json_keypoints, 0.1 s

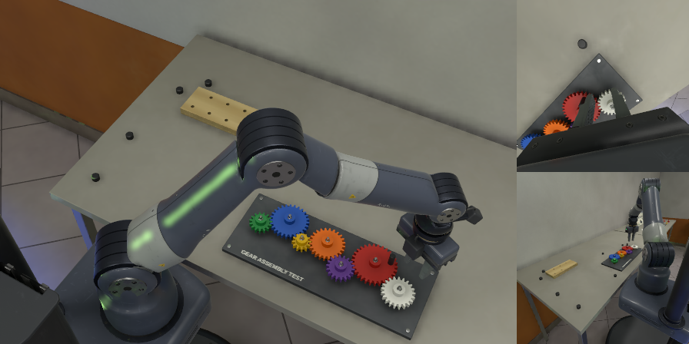R 376 -446 89, 0 -1 -100, -45 -89 0, 32. Base. Camera -330 -480 1177, 54 30 -78, 49 -87 0
{"arm": {"points": [376.0, -445.2, 209.4, 388.3, -422.7, 89.2, 364.5, -469.3, 89.5]}, "base": [0.0, 0.0, 0.000]}

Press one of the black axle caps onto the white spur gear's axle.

{"arm": {"points": [419.1, -458.5, 201.0, 430.5, -435.5, 80.9, 408.4, -483.0, 81.1]}, "base": [-0.1, 0.0, 0.000]}
